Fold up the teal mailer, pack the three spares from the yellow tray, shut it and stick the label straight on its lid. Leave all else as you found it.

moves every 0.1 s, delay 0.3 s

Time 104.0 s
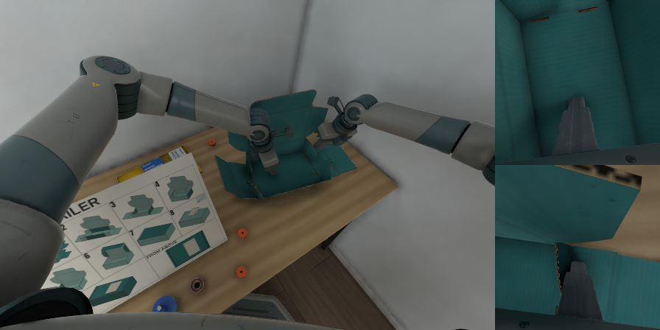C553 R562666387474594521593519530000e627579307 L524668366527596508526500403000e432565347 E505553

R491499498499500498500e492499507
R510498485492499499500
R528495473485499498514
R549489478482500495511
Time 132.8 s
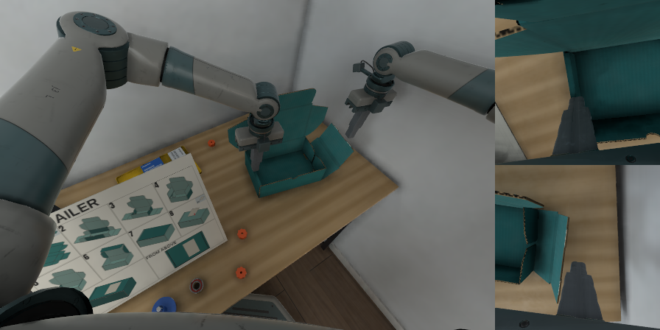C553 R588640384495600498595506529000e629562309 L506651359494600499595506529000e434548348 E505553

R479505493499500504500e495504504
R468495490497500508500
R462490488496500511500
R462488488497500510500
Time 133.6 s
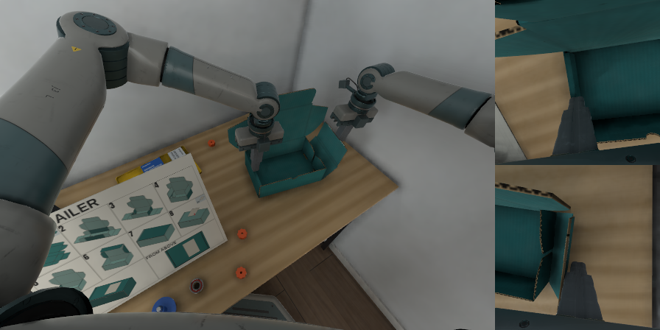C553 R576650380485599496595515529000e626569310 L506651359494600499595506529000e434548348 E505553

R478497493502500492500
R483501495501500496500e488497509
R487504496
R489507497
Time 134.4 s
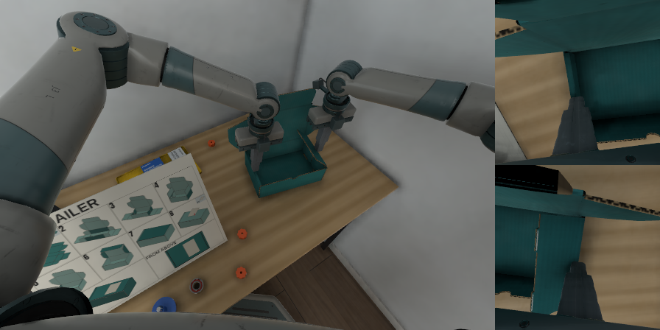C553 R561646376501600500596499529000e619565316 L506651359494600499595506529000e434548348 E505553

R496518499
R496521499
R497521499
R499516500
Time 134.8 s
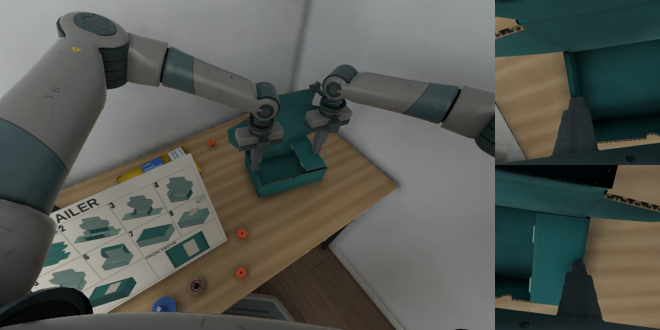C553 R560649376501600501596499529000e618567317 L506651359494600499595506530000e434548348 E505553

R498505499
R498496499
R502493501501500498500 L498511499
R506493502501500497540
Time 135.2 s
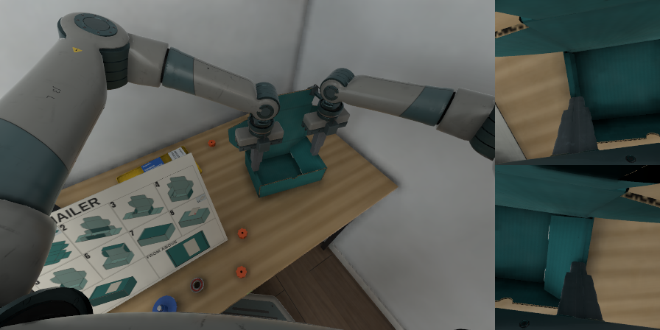C553 R559651376501600500596499529000e618568318 L506651360495600499595505529000e434548349 E505553

R506502502498500506540
R503510501495500516540
R497512499495500517536
R492510497497500510508e504509495
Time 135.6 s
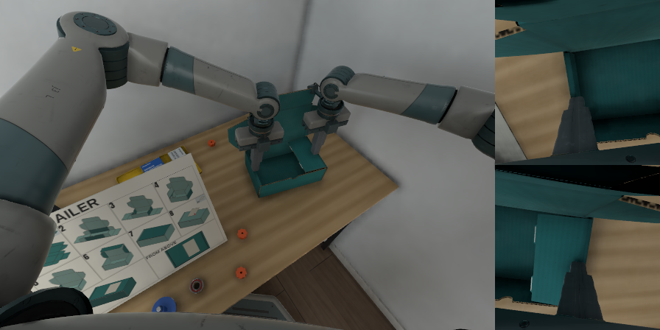C553 R560649376503600501596497529027e618566317 L506651359494600499595506529000e434548348 E505553

R488506496
R488504497500500500474
R492505498502500495500
R496508499503500490500
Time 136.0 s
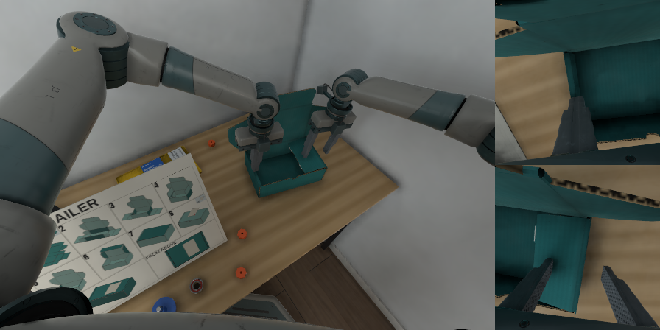C553 R559652375487599496595513529061e621570314 L506650359494600499595506529000e433548348 E505553

R499515499503499489500
R501521500503500491496
R503525501502500494500
R506525502501500497489
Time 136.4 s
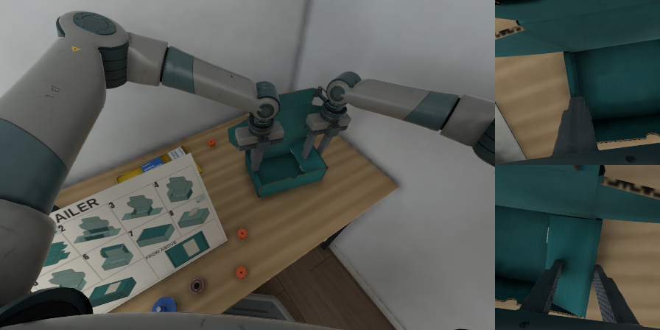C553 R557654375494600498595507529049e618570316 L506650359494600499595506529000e434547348 E505553

R508518503
R506512502500500500488
R506505502
R504504501500500499490
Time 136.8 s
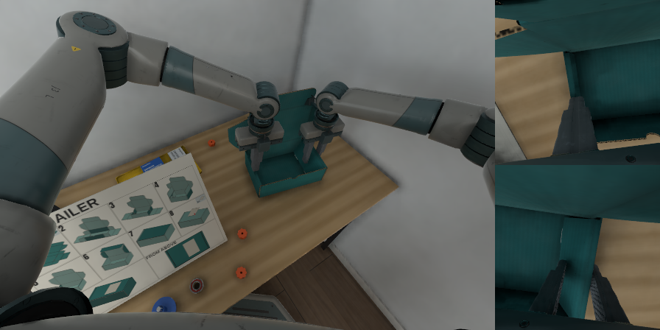C553 R558661375500600500596500529034e616572317 L506650359495600499595506530000e434547348 E505553

R505504501501500498490
R505504501501500497490
R505503501500500500490
R505502501499500504490
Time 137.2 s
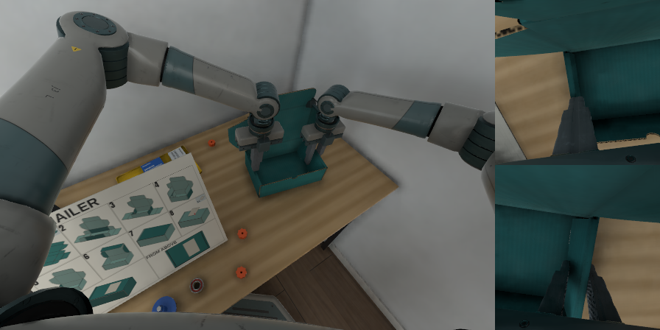C553 R560663376499600500596501529023e617574316 L506650359495600499595505529000e434548348 E505553

R504501501498500505490
R503501501499500504490
R502501501499500502491
R501501500500500500492
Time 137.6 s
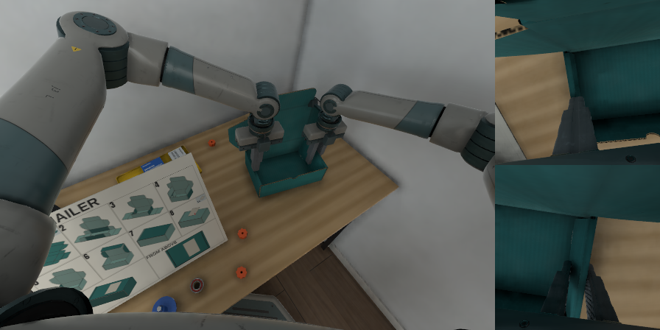C553 R560663376496600499595504529020e618574316 L507650359495600499595505529000e434548348 E505553

R501502500502500495493
R501502500503500491493e491493508
R500502500503500491494
R500501500502500495495
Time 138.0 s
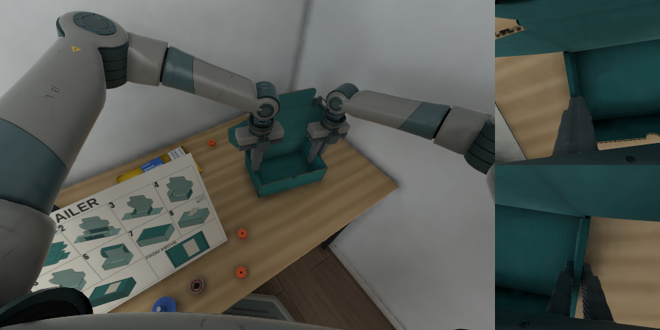C553 R561663376491600497595509529013e619575314 L506650359495600499595506529000e434548348 E505553

R499501500501500498495
hold
R499501499500500500500
hold
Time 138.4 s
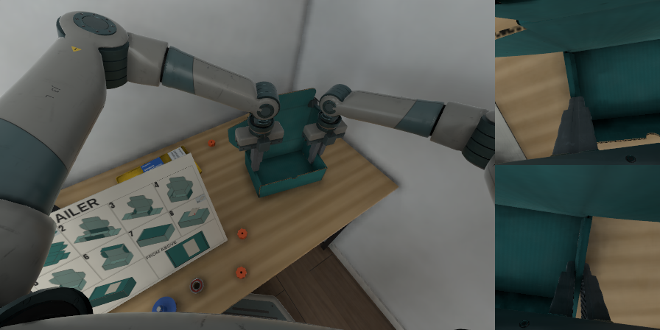C553 R561663376500600500596500529009e617573316 L506650359495600499595506530000e434548348 E505553

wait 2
R501503500502500495500
R502504500503500489500
R504505501505500484500
R504505501506500480500
R504505501506500481495
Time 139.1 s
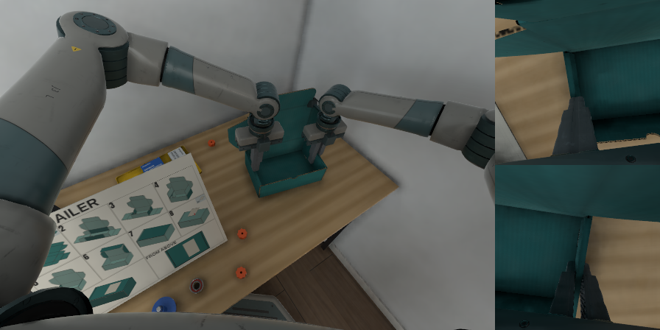C553 R561663376501600501596499529009e616572317 L506650359494600499595506529000e434548348 E505553

R504505501505500484493
R503504500503500488492
R502503500502500492517
R501501500501500496500
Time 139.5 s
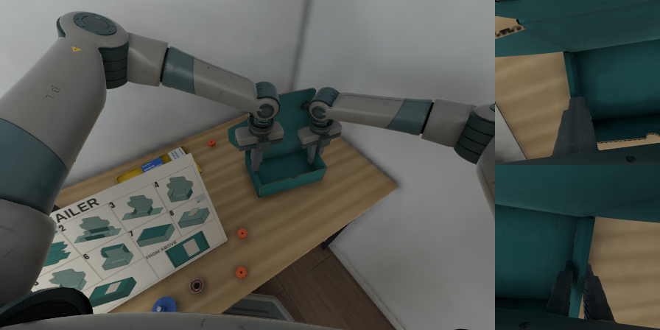C553 R562663377515599505594485529016e613572319 L506650359495600499595506529000e434548348 E505553

R499492500500500502500
R497478499497500508500
R496465498496500512500
R495456499496500512500
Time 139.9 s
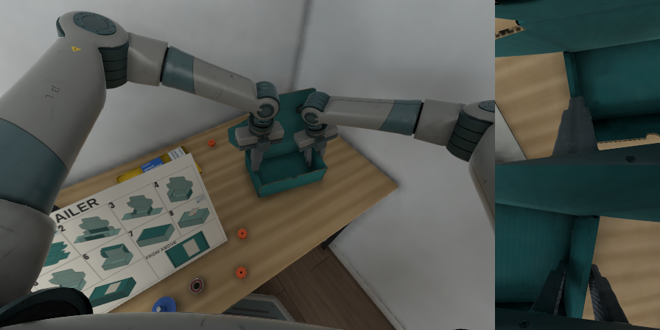C553 R563664376522597507593477529034e610572321 L506650359495600499595506529000e434547348 E505553

R496455499497500510500e515478495
R496468499497500507500
R497483500498500504466
R497498499499500501500
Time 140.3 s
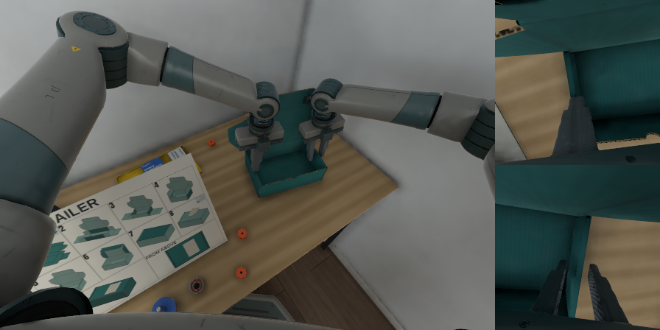C553 R561653376510599503595490529034e617566318 L506650359495600499595506529000e434548348 E505553

R499504500
R499510500
R499514500
R499517500
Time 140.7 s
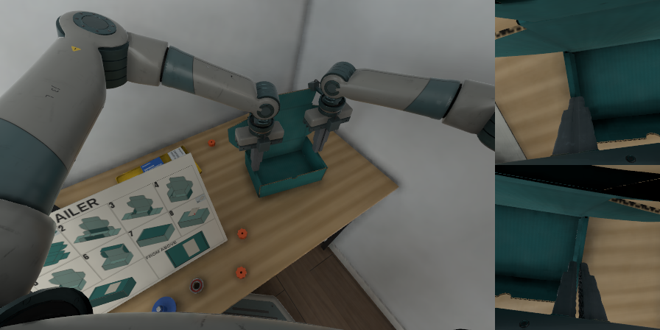C553 R561646376505600502595495529000e618563317 L506650359495600499595506529000e434547348 E505553

R500516500
R500514500
hold
hold
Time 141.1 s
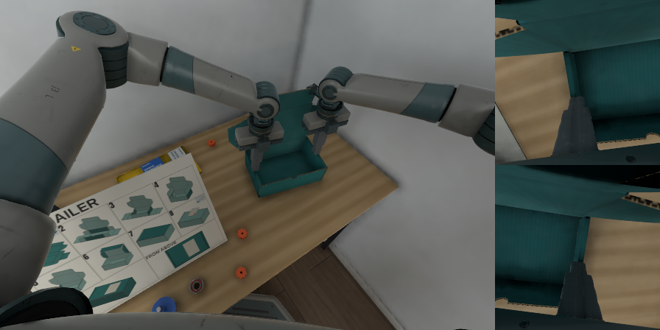C553 R560650376505600502595494529000e617565318 L506650359495600499595506529000e434547348 E505553

hold
R501509500 L498508499
R501506498 L498505499499501500500
R501505489500504501500 L497504496499504500500
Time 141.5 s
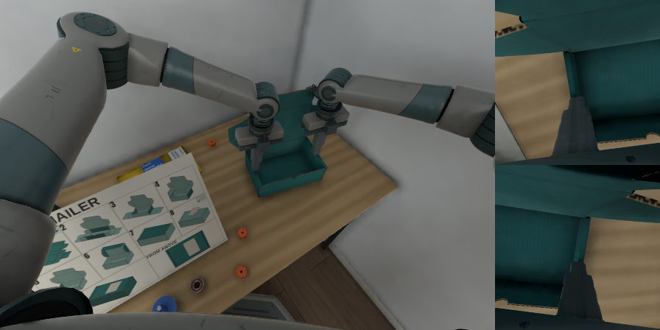C553 R560650377506600502595494529000e617566319 L506650360495600499595505529000e434548349 E505553

R501505478500507501500e507505495 L495504492500507500500e497498500
R501505463499512500500e516504488 L493504487500511500500
R501505453499514500500e518505486 L492504482500514500500
R500505448499516500500e520505484 L493504481500516500500
R499505449499516500500e518506485 L493504481500516500500
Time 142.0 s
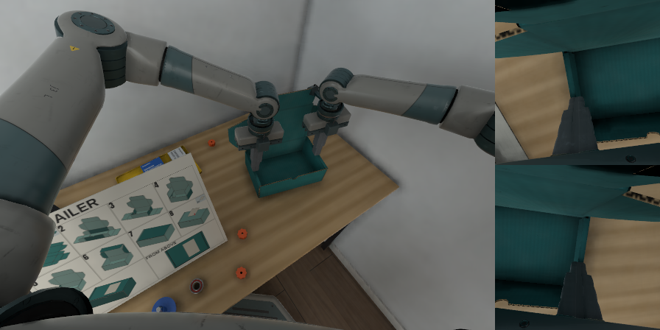C553 R560650372505600502597494525000e620566315 L506650357495600499597505525000e433546347 E505553

R499505453499515500500e516506486 L494504484500515500500
R498505460499512500500 L495504485499512500500
R498505472498508501500 L496504490499508501500
R499505483
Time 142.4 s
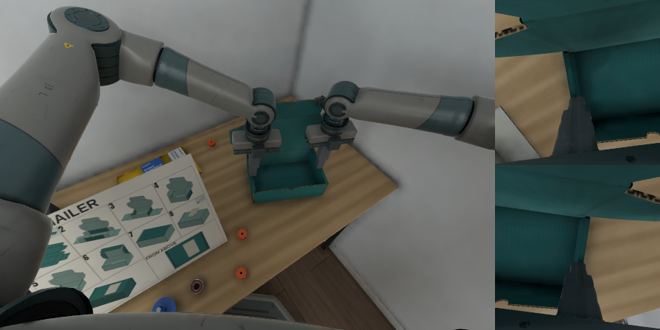C553 R560650359506600502599494509000e625566311 L504650353495600500599505509000e431546347 E505553

hold
hold
hold
R505483494500498499500 L494479494500499500500
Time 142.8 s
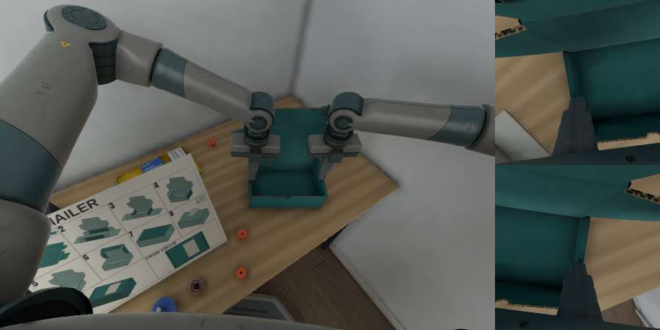C553 R560650349505600501600495498000e629567308 L503650350495600500600505498000e431545347 E505553

R511463492501493499514 L486456491500497500517
R516457493504479499510 L469444487501492499500e461461491
R519468492507465499504 L451452486500487498523e446466486
R522483492509454499500 L437471502500483498500e435479482
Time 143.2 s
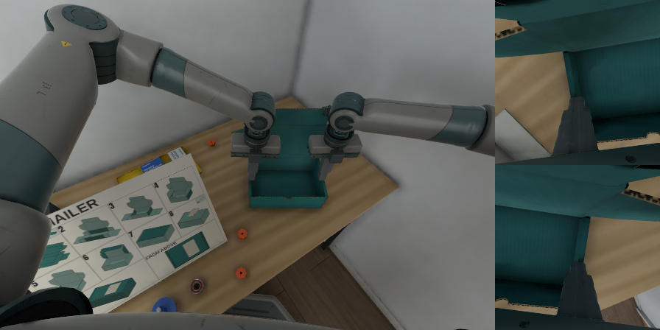C553 R561648348506600501600495499000e631565306 L502648348494600500600506498000e428541346 E505553

R525490493510450499517 L433486524500481499513
R528493492510449499500 L433496542500481499500
R529494491510450499508e536489453 L435500549500482499514
R529494490510450499500 L435505549500483499500
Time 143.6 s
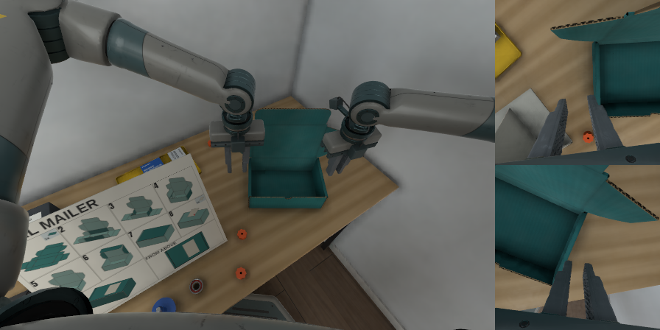C553 R566638346505599509595493531018e638560301 L489634346496600501599504510032e414533343 E505553

R527493489510452499500 L434510546500483499513e460512482
R519495491508466499500 L432517543501483499500e465514483
R509497495505482499500 L432522541501483499513e469517484
L432527539501483499500e474519486
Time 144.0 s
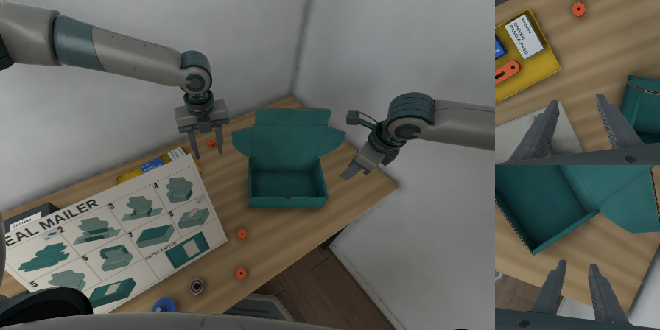C553 R578636343495597523556484582035e653555280 L465633364498600499594502534071e390535334 E505553

R499500500 L436527537501483499500
L454520525501488500500
L476510512
hold
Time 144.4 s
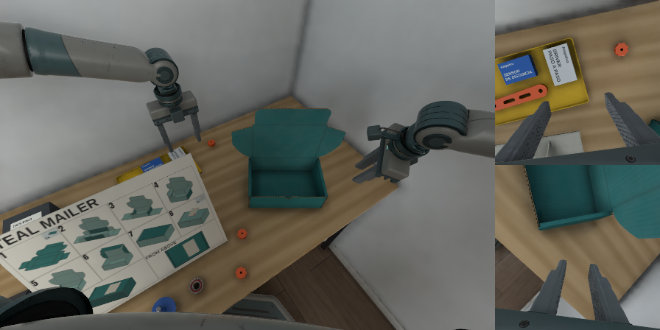C553 R581635342490596527535479591035e656555275 L442641378500600499585501552085e380540329 E505553

hold
L500499499
hold
L500511499501500500494
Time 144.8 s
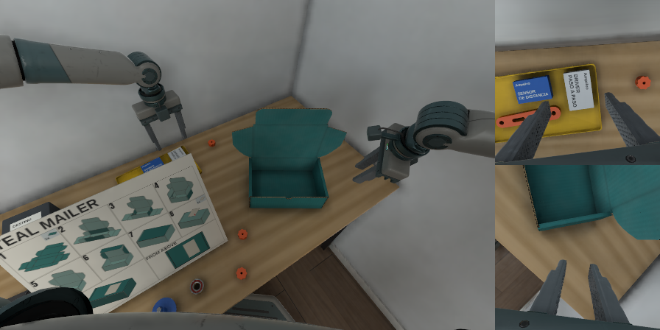C553 R581635341490596526536479591035e656555274 L434645383500600499581500559085e379542328 E505553

L501531499
L502545498500499500500
L503547499500499500494
L502540500e511523507
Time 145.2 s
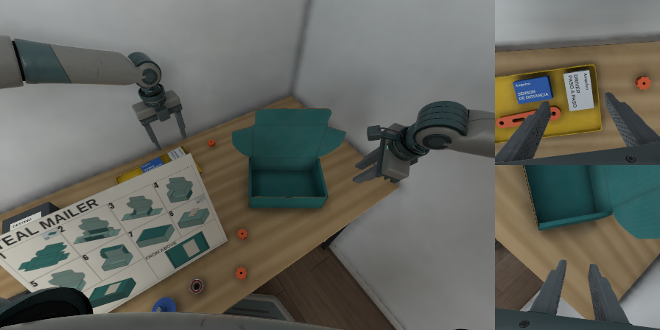C553 R581635341490596526536479591035e656555274 L434646383500600500581500559078e379544328 E505553

L501533499501500500494e510519506
L500523499e507514504
Le504508502
L499505499
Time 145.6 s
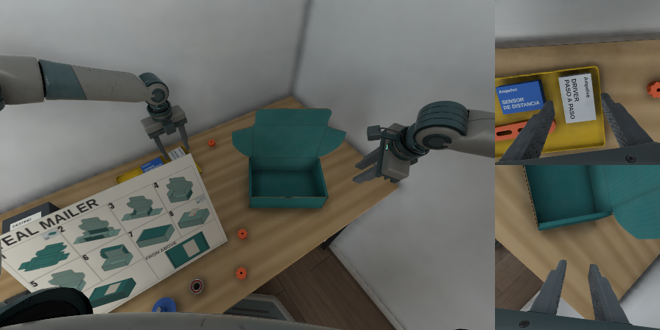C553 R581635341490596526536479591035e656555274 L434660383500600500581501559073e382551330 E505553

L499500499
hold
L500499499500500500494
L500499499
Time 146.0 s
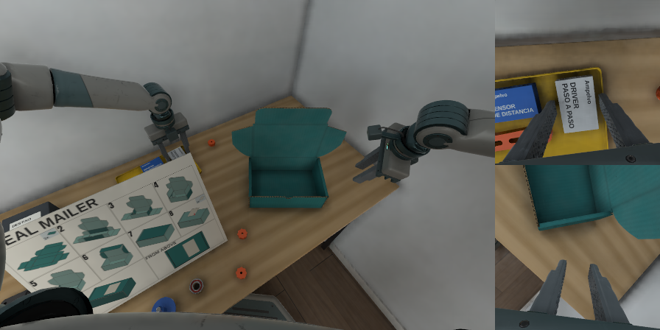C553 R581634341490596526536479591035e656555274 L435666383500600500581500559067e383554331 E505553

hold
L500499499500500500494
hold
L500499499500500500494
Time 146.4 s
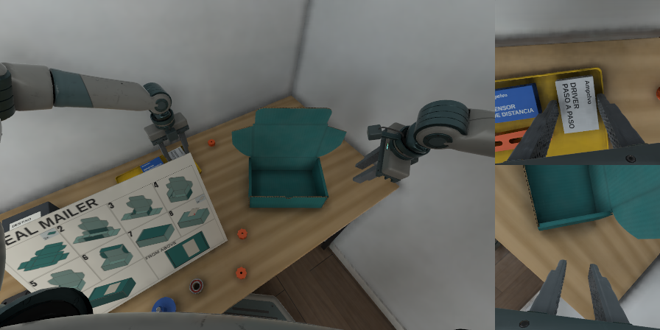C553 R581634341490596526536479591035e656555274 L434666383500600500581500559061e383554331 E505553

hold
L500499499500500500494
hold
hold
hold
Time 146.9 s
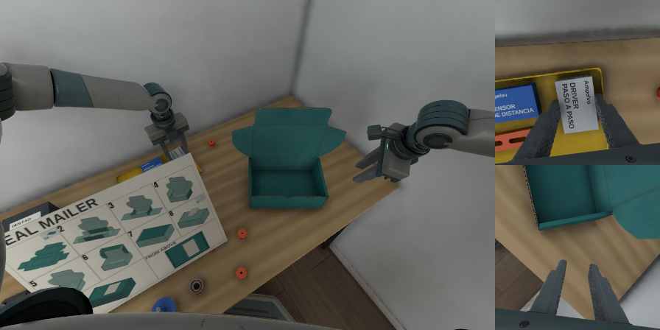C553 R581634341490596526536479591035e656555274 L435666383500600500581500559053e383554331 E505553

hold
L499499498
hold
L500498498
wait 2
L500499499
hold
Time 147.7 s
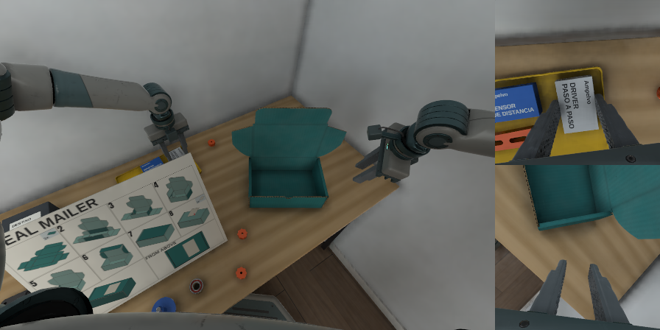C553 R581634341490596526536479591035e656555274 L435666383500600500581500559053e383554331 E505553

L500490499
L500473498
Re499500502 L505456495e494475497
L514448488500502500500e497470498
L526448479500505500500e500469499
L540452469499508500500e507472503
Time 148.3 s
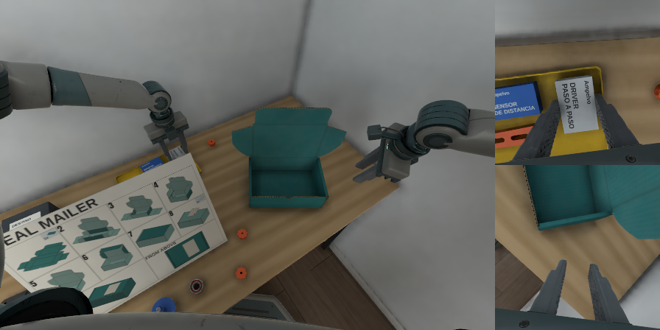C553 R581635341490596526536479591035e656555274 L435663383500600500581500559053e382552330 E505553

L550455463499510500500e514474507
L555456459499511500500e518475509
L556457457499512500500e524474511
L556459456499512500500e527475512
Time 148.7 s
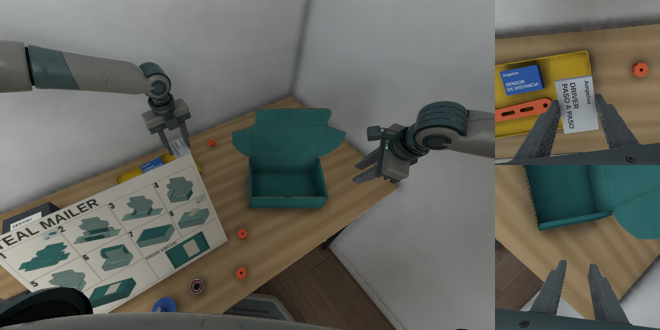C553 R581635341490596526536479591035e656555274 L442646377500600501583500555053e381542330 E505553

L559462457499512500500e535476515
L563466459499512500500e544478518
L567475463499512500500e551482520
L571484466499512499500e560488521
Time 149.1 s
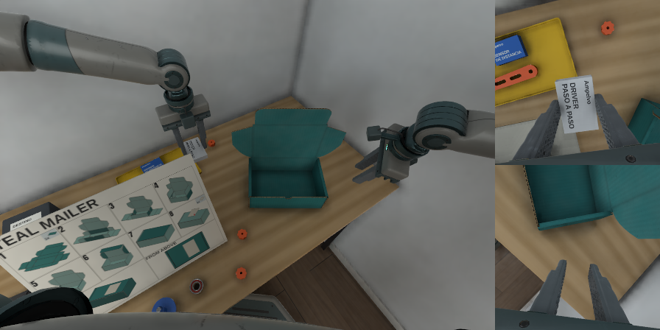C553 R581635341490596526536479591035e656555274 L463630361499600501591500542053e390531334 E505553

L574495472500512499500
L577503477500512499500
L577512484500512499500
L577519492500511499500
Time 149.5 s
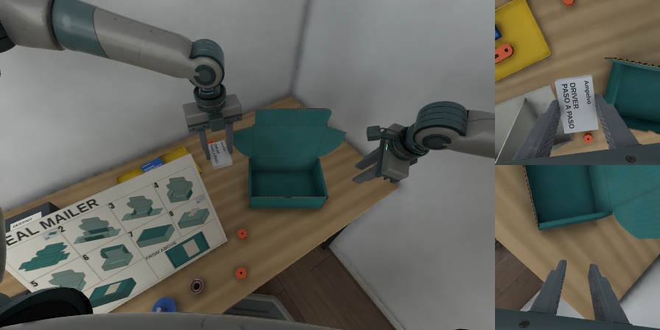C553 R581635342490596526536479591035e655555275 L483623351499600500595501531053e404526339 E505553

L575525499500511499500e575526511
L575529503500512499500e576528506
L574530505501512499500e574531501
L574531506501512499500e574534496
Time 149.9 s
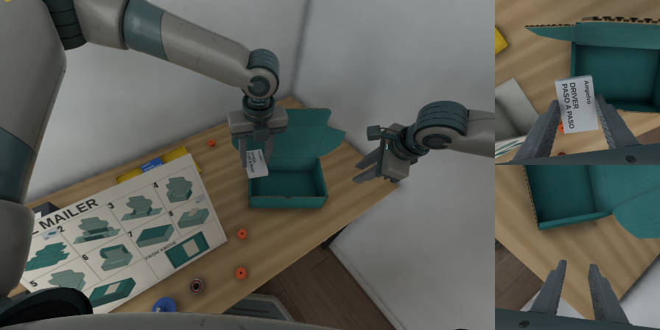C553 R581635342490596526536479591035e655555275 L509626344499600500599501517053e429529345 E505553

L561525505501509499500e561528493
L537515503e537517494
L514506502e514509498
L501500501501501499500
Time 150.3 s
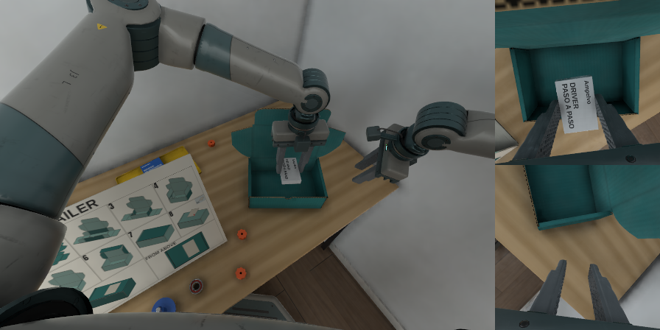C553 R581635341490596526536479591035e655555275 L534636345499600499600501503053e455539346 E505553

hold
hold
L499523501
L498545503
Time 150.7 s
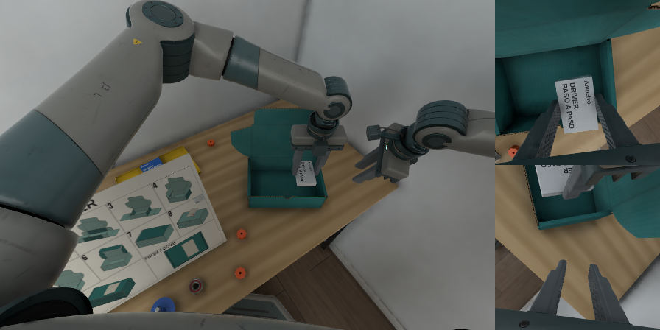C553 R581635342490596527536479591035e655555275 L543640346499600500600501499053e463543344 E505553

L497561502e506544498
L497560501501500499500e509541496
L498549500e507533496
L499536499e506525496
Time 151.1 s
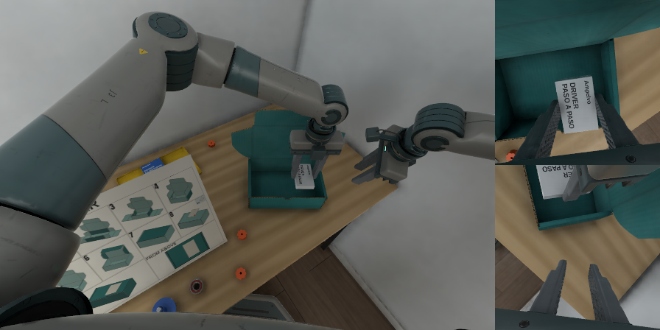C553 R581636342490596526536479591035e655556275 L543650347499600499600501498053e465553344 E505553

L499521498
L500509499500500500514
L499501499500500500511
L499500499
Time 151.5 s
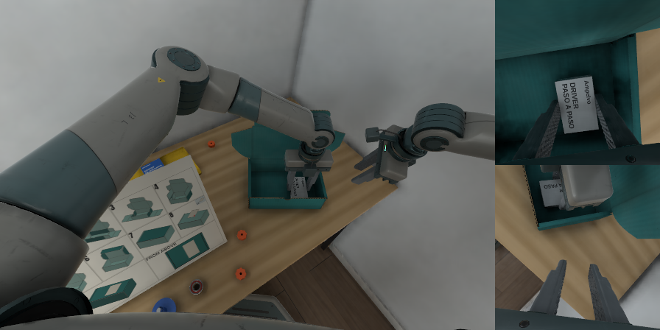C553 R581636341490596526536479591035e655555275 L543667347500600500600500498053e467562343 E505553

hold
hold
hold
L499469499
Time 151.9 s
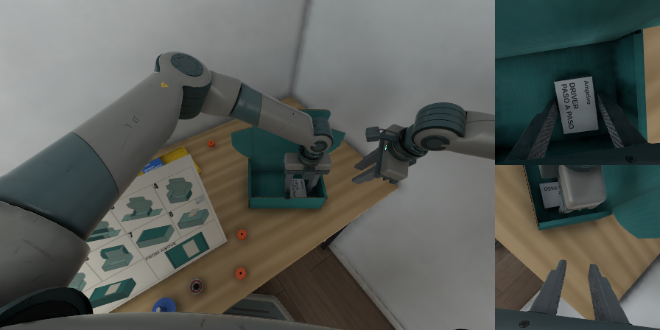C553 R581636341490596526536479591035e655555275 L543668347500600500600500498064e467562343 E505553

L497441499500499500505e491460505
L487420499500498500500
L472420496500496500503
L451433494500493500500
L434446493500491500504e433458505
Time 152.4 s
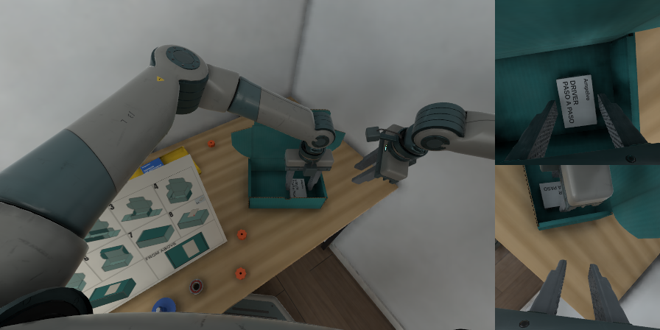C553 R581636341490596526536479591035e655555275 L543657347500600500600500499069e464552344 E505553

L422458493499489500500e424464501
L417463493499488500504e421466495
L415469497499487501500
L414475502499487501505
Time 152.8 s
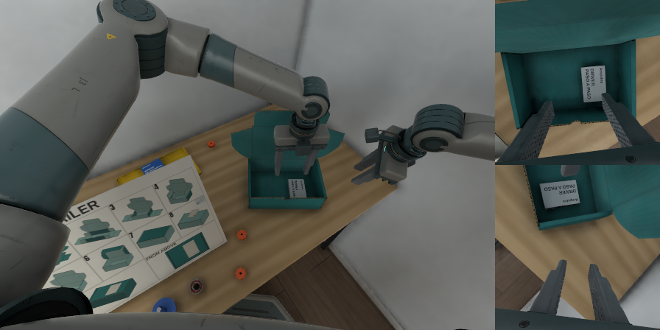C553 R581637342490596526536479591035e655556275 L530637346500600501600500505075e450540347 E505553

L413484511499487501500
L412493519499487501504e419496477
L412503524499487501500e424502474
L414510525499488501504e429508472
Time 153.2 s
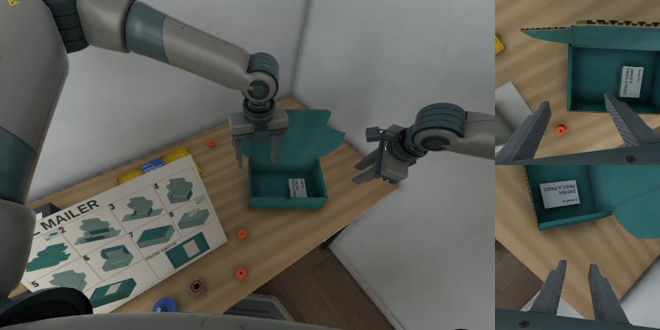C553 R581636341490596526536479591035e655555275 L499624346501600501598499521084e415528343 E505553

L415518524499488501500e435515471
L417523523500488501504e440520470
L417527523500487501500e447521470
L418528523501488501504e452519469
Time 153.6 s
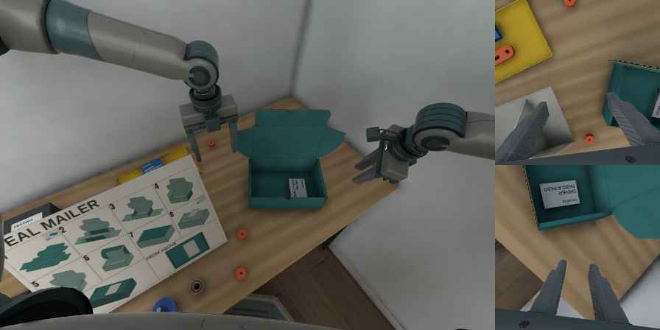C553 R581636341490596526536479591035e656555274 L471626355501600500594499535092e390530333 E505553

L418528523500488501500e458519470
L419528523501488500505e462519470
L419528523501487500500e468520473
L423527521501488501500e475517477
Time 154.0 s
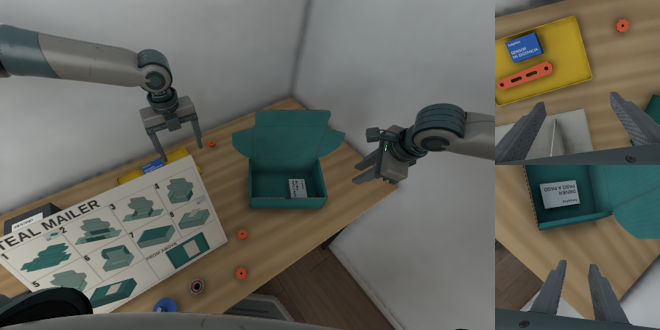C553 R581636342490596526536479591035e656556275 L446634362500600500588500547100e376535325 E505553

L445519514
L471509507500496501500
hold
hold
